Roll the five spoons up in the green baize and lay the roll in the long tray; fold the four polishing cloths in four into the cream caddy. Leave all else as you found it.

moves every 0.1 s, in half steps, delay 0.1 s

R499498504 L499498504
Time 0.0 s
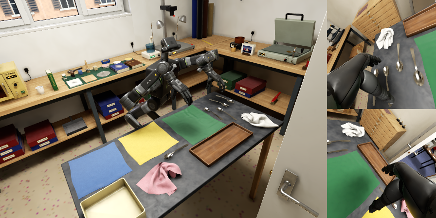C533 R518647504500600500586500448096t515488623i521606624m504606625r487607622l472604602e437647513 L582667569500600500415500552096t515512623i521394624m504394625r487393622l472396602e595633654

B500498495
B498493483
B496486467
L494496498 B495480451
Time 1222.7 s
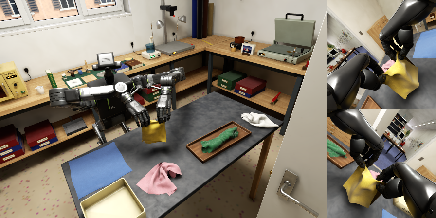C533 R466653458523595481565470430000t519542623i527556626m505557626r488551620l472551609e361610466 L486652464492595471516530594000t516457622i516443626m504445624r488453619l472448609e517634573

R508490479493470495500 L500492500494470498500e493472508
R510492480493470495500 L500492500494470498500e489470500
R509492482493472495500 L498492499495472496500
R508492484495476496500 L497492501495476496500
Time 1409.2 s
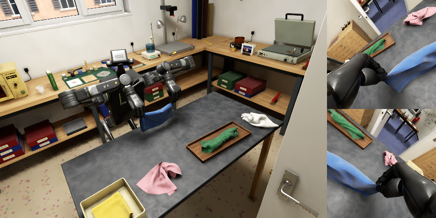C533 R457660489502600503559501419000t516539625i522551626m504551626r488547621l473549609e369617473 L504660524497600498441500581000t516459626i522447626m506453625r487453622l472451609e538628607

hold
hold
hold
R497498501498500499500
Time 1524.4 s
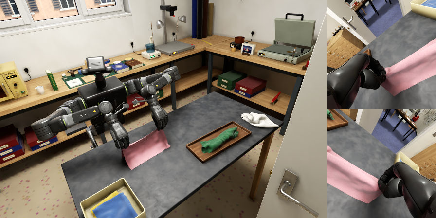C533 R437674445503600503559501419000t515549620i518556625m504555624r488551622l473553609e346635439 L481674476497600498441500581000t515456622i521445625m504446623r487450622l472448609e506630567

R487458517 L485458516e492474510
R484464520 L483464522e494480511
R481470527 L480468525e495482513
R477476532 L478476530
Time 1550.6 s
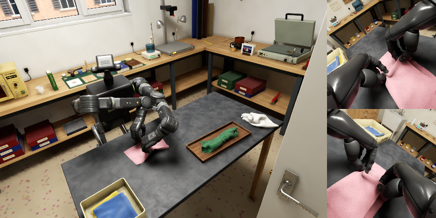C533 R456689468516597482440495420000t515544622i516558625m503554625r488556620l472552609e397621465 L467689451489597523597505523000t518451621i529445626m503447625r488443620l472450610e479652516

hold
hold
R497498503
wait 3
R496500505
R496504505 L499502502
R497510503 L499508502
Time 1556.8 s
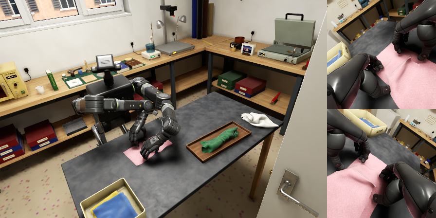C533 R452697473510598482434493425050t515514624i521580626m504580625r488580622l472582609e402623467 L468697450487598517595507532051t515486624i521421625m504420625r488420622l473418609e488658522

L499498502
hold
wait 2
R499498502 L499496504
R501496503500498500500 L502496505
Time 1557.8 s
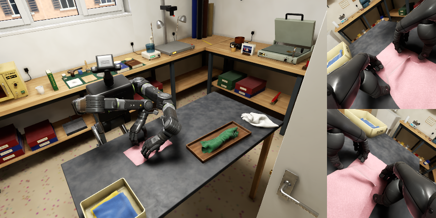C533 R453697474510598482435492424050t515514624i521580626m504580625r488580622l472582609e403623468 L469697451487598517594508532051t515486624i521421625m504420625r488420622l473418609e490658523

R512494509e506516496 L511496517500498500500
R510498508501496498500e505524491 L509500516500498500500
R508504507e510524495 L508504514
R504508506500498500500e507526492 L507506511500498500500
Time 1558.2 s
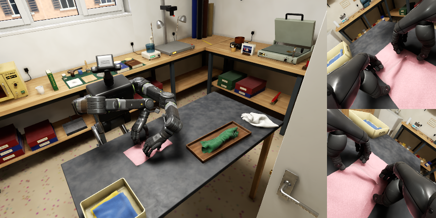C533 R456696476511598482438493422050t515514624i521580626m504580625r488580622l472582609e404627467 L472696454486598516594508534051t515486624i521421625m504420625r488420622l473418609e496659527

R502508505e507524494 L502506505
R500512504e505528491 L499512504
R500506500e505524493 L499508502
R498504499e501520492 L499504502
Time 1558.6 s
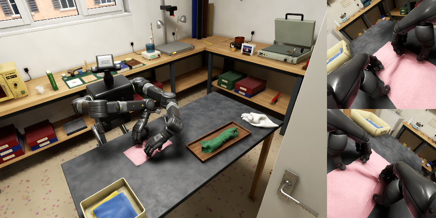C533 R457698476510598482438493422050t515514624i521580626m504580625r488580622l472582609e405630466 L472698455486598516594508534051t515486624i521421625m504420625r488420622l473418609e497660528

Re500516494
hold
hold
hold
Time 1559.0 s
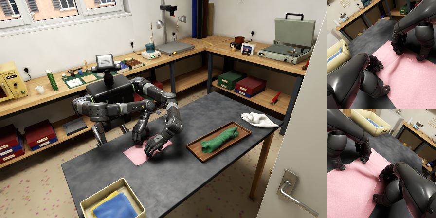C533 R457698476511598482438493422050t515514624i521580626m504580625r488580622l472582609e405633465 L473698454486598516594508535051t515486624i521421625m504420625r488420622l473418609e496660528

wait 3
L497496501
hold
hold
L497498501
hold
hold
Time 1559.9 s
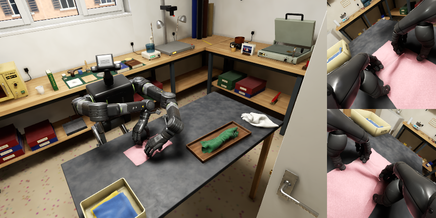C533 R457699476511598482438493422050t515514624i521580626m504580625r488580622l472582609e405633465 L473699454486598516594508535051t515486624i521421625m504420625r488420622l473418609e496660528

R499500502 L497500501
R500502500 L497502501
R498504499 L497504503
R498506499 L497506503
L497504503
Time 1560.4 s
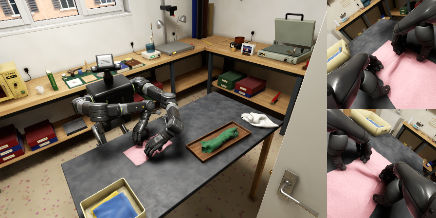C533 R457700476511598482438493422051t515514624i521580626m504580625r488580622l472582609e405633465 L472699454486598516594508534051t515486624i521421625m504420625r488420622l473418609e496660528

L497504503t500499500
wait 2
Lt500499501
hold
R498504499
Rt499499500 L497506501
hold
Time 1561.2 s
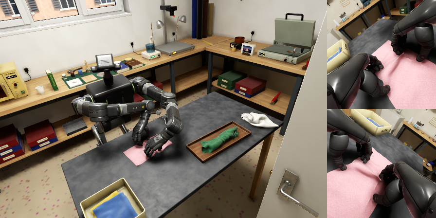C533 R457700476511598483438493422050t515515624i521580626m504580625r488580622l472582609e405634465 L472699455487598516594507534051t515486625i521421625m504420625r488420622l473418609e496660528

Lt500499500
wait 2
Rt500505500i500494500m500495500r500494500l500494500 Lt500494500i500505501m500506500r500506500l500505500
Rt500511500i500489500m500489500r500488500l500488500 Lt500489500i500511501m500511500r500511500l500511500
Rt500512500i500488500m500488500r500488500l500488500 Lt500488500i500512500m500512500r500512500l500512500
Rt500510500i500494500m500495500r500494499l500495500 Lt499490500i500506500m500505500r500506500l500505500
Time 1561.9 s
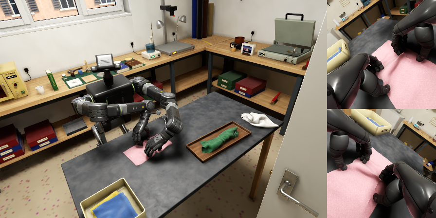C533 R457700476511598483438494422043t515517624i521575626m504575625r488575622l472577609e405634465 L472699455487598516594507535043t516483625i521425626m504425625r488425622l472423609e496660528

R498504499t499503500i500496500m500496500r500497500l500497500 Lt499495500i500504500m500504500r500504500l500504500
Rt499502500 Lt499495498i500504499r500504500l500504500
Rt500504499i499495499r500495500l500494500 Lt501482495i500512497m500507498r500507500l500508500
Rt501518495i499488497m500494498r500493500l500493500 Lt502472490i500517495m500509497r500507500l500507500
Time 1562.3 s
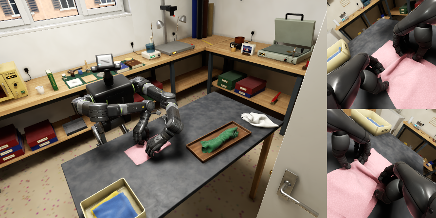C533 R457700476511598483438493422027t516526624i521567626m504568625r488568622l472570609e405634465 L472700455487598516594507535026t516474625i521433626m504433625r488433622l472431609e496660528

Rt502529490i499483495m500491497 Lt501479493i500512496
R497504501t502522492i500488496m500493498r500496500l500496500 L500504504t500494498i500505499m500504500r500504500l500504500
Rt500506498i500495499r500496500l500497500 L500506504t499500501i500503500m500501501r500503500l500503500
Rt500498502i500498500m500499501r500496500l500496500 Lt499503502i500502501r500503500l500503500
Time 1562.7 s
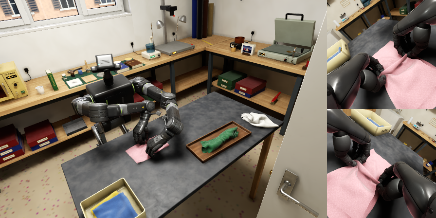C533 R457700475511598482438493422000t516545619i521556623m504560623r488561622l472563609e405634465 L472700454486598516594508534003t517458620i521442623m504439624r488440622l472438609e496660528

R499504502t499494503i500499501m500501502r500496500 Lt499504502r500504500l500503500
R499506502t499494503m500500501r500496500l500497500 Lt499503501m500501500r500504500l500503500
Rt499495503m500500501l500497500 L501508503t499503501r500504500
Rt500495502i500500501r500501500l500497500 Lt499503501i500499500m500501501l500502500
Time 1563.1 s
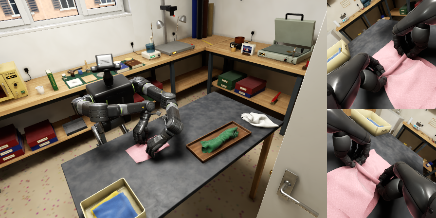C533 R457700475510598482438492422002t516540621i521556624m504559624r488557621l472559609e405634465 L472700455486598515594508534006t516463623i521443624m504440624r488443622l472442609e496661528

Ri500501501r499501501 L501508503
Rt500497501m500500501l500498500 Lt500502501
Rt499497501r499502501 Lt500502501i500500501
Rt499497501r500501501 Lr500501500
Rl500499500 Ll501501500
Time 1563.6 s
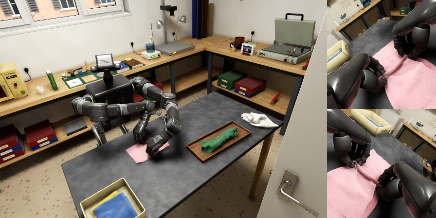C533 R457700475510598482438492422005t516537623i521556625m504558624r488556621l472555609e405634465 L472700455486598515594508534008t516465623i521442625m504441625r488445622l472444609e496661528

Li500501500r500502500
R499504502t499497501 Lm500501501l500502500
Ll500501500
hold
Lr500501500
Lt499501500
Ll500501500
hold
Rt499500500i500499500m500500501 Lt500498500i500502500m500501500
Rt501510497i500493498m500497499r500499500 L503508503t501488497i500507498m500504499
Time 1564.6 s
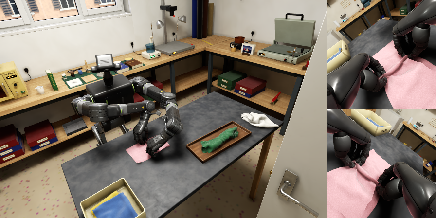C533 R457700475510598482438492422005t516537623i521556625m504557625r488556621l472554609e405634465 L471700455486598515594508534007t515465624i521443625m504442625r488448622l472446609e496661528

Rt502522491i499487495m500494498r500497499 Lt502476490i499513494m500507497
R499504504t504529485i499483492m500491496r500496499l500499500 L503506503t504469485i499518492m500510496r500501500
Rt503525487r500497499l500498500 Lt503470485l500501500
Ri499484493
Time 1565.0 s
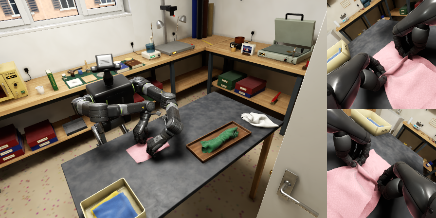C533 R457700475510598482438492422000t515547620i522553624m504552623r488553620l472554609e405634465 L472700455486598516594508534001t517460623i524445625m504444624r488448622l472447609e496661528

Rt504519490m501496499r500499500 Lm501510496r500502500l500502500
R499498502t500488506i497503502m500503503r499501502l500498500 L499498502500500500500t502469484
Rt499486508i496504503m500500503r499499502l500496500 Lm501510496r500502500
Rt499487508i497503503m500499502r499498502 Ll500501500
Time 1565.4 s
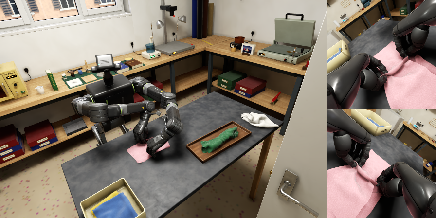C533 R457700475510598482438493422000t514555618i523550624m504551624r488552621l472551609e405634465 L472699455485598516594509534000t517461623i527448624m504445625r488451622l472449609e496661528

Rt501490506i498498500m500497501r500496501 Li492516493
R497502501t501491505i499496499m501496500r500495500
Rt501492505 Lm501510495r500501500
Ri499496499m501496500 Lt502468484l500501500
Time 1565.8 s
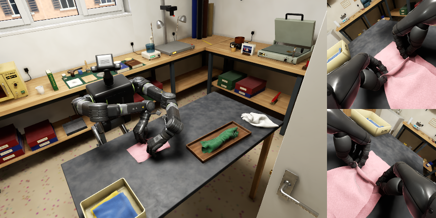C533 R457700475510598482438492422000t514554620i522551626m503550626r487548622l472549609e405634465 L472699455485598516594508534000t517461623i528448625m504445625r488451622l472449609e496661528

Rt501493504
Rt502503498i497488495m501493497
Rt504517491i496481492m501490495 Lm500511495
Rt505526484i496476488m501487493
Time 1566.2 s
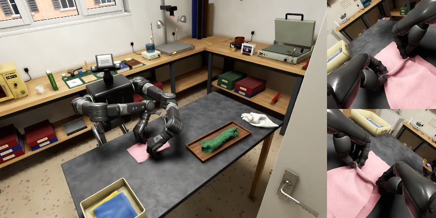C533 R457699475510598482438492422000t514555622i522551626m504549626r487547622l472549609e405633465 L472699455485598516594508534000t517461624i528448625m504445625r488452622l472450609e496661528

Rt505525486i496477489
Rt505524486m502488494 Lt503467483r500501500
hold
Rt504524486
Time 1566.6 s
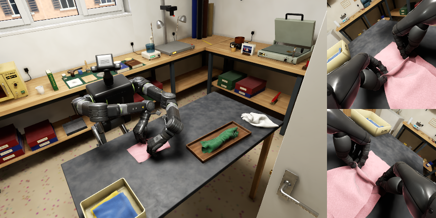C533 R457700475511598482438492422000t514556621i523550626m503547625r487546622l472549609e405634465 L472699455485598516594508534000t517461624i528448625m503446625r488452622l472450609e496661528

Rt506524486
Rm503491495
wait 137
R499502504t506518490i497484492m502494496r500503501l499503500
R499500504t504497499i499500498m501507500r500508500l498510501
R496498505t503476504i500518501m501523502r498527502l498521501 L500498500
R497494503t502463505i500521501m501525501r499525500l501524500 L500496500503500499500
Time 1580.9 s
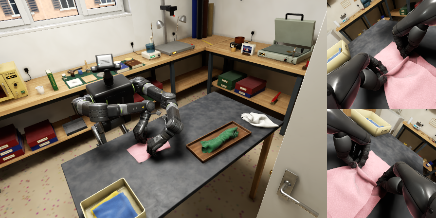C533 R457700475511598482438493422000t513558619i522550625m503549625r487551622l471554610e405634465 L472699455485598516594508534000t517461624i528448625m503446625r488453622l472450609e496661528

R497488503500502500500t502463506i500523502r501521500 L497496501504500500500
R499486504502502501500i500520503m500512501r502511498 L497494501504500500500t502470486i492514494m501510496
R500484504504500501500t501486501i499509500m501506500r501504499l500504499 L497492501506502502500t501478491i492510496m501507497l500501500
R502486505506498502500r500501500l500502500 L497492501507502503500t500485495i493508498m501505498
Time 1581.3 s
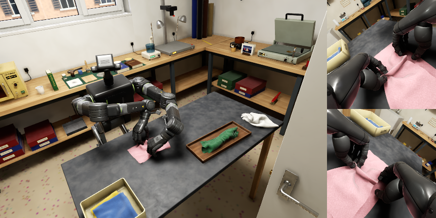C533 R457698476510598483437493422032t515524624i522571626m503571626r488575622l473575609e405633465 L472699455486597518594508534000t517461624i528448625m503446625r488453622l472450609e495660527

R504488506507498503500r500499500 L498494499508500501500t501485495i495510497m501506498
R507492505509498505500m500501500 L498496499508500501500
R509496505510498508500r500499500 L497496501506500500500t501484494i498511495
R507500505508498507500 Li498512495m501507497
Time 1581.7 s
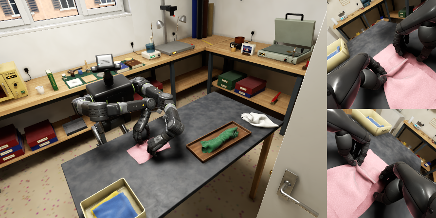C533 R458696477507599488439495421041t515519625i521574625m504575626r488576621l473577609e406633466 L472698454484596524594507534000t515461624i522446626m503446626r488453622l472451609e490658523

R505502504506498507500 L499498502502500501500
R503502503505498504500 L499498502
hold
L497498503
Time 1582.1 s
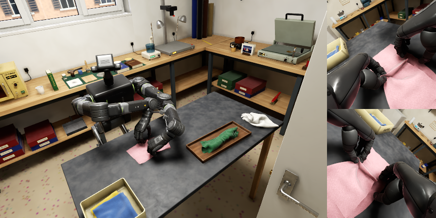C533 R459697478503600493440496420041t515519625i521574625m504575626r488575621l473577609e407634466 L472698454484595525594507534000t515461624i521447626m504446626r488453622l472451609e489658522

L497498503
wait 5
L497500503
hold
hold
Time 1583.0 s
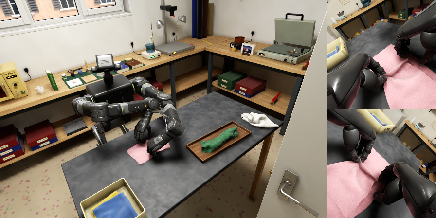C533 R459697478504600493440497420041t515519625i521574625m504575626r488575621l473577609e406634466 L472698454484595525594507534000t515461624i521447626m504446626r488453622l472451609e489658522

L499498504
hold
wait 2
R498502499
R498504499e501512496
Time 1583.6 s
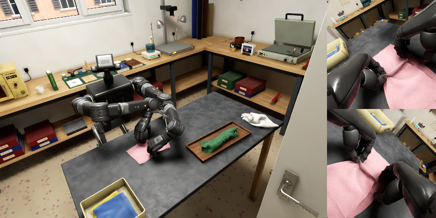C533 R459697478504600493440497420041t515519625i521574625m504575626r488575621l473577609e406634466 L472698455484595525594507534000t515461624i521447626m504446626r488453622l472451609e489658523

R498506499e502520494
R500506500e502522494
R500504500e501516496
Re500514496
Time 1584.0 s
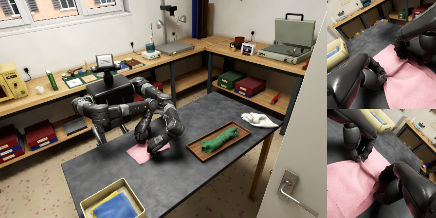C533 R460699477504600493440497420041t515519625i521574625m504575626r488575621l473577609e407637465 L472698455484595525594507534000t515461624i521447626m504446626r488453622l472451609e489658523

R498500499
hold
hold
hold
Rt500501500m500499500r500499500l500499500
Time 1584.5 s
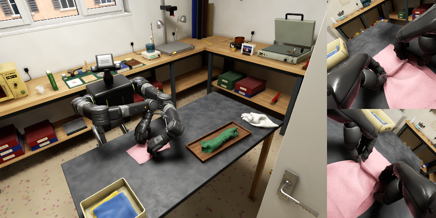C533 R460699477504600493440497420041t515519625i521574625m504575626r488575621l473577609e407638465 L472698455484595525594507534000t515461624i521447626m504446626r488453622l472451609e489658522

R499500502
R499504502
R497506501
R497506501
hold
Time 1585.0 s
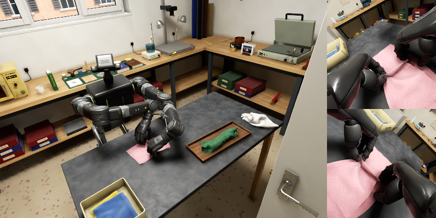C533 R460700477504600493440497420039t515520625i521574625m504574626r488574621l473576609e407639465 L472698455484595525594507534000t515461624i521447626m504446626r488453622l472451609e489658522

hold
R498502499
hold
R498504499
hold
hold
Rt499500499
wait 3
Rt500502500i500497500m500497500r500498500l500498500
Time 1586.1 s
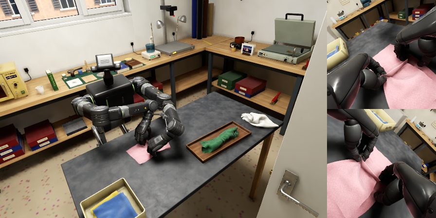C533 R460700477504600493440497420040t515519624i521574625m504573625r488574621l473576609e407639464 L472698455484595525594507534000t515461624i521447626m504446626r488453622l472451609e489658522

R497504501t500507501i500491500m500491500r500492500l500493500
Rt500511501i500489500m500490500r500490500l500489500
Ri500494500m500495500r500495500l500496500
Rt500505500i500496500m500496500r500496500l500495500
Rm500499500r500496500l500496500
